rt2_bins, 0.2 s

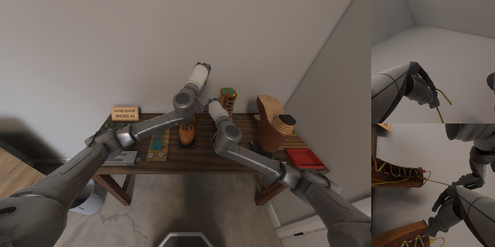R 678 -165 245, 85 -41 -34, 53 63 57, 6, tips 17 35 122, 19 69 124, 6 47 80, -11 43 72. L 735 -89 390, 94 -20 -28, -20 36 -91, 0, tips 18 -43 124, 19 -59 125, 7 -48 67, -11 -46 60. Base. Head 0 42. Camera 139 -1 610, 74 0 -67, 0 -100 0

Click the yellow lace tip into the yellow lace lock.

0 129 140 136 92 152 125 238 128 128 128 128 128 128 128 128 128 128 128 128 130 128 167 134 123 128 255 128 128 128 128 128 128 128 128 128 128 128 128 128 128 128 128 128
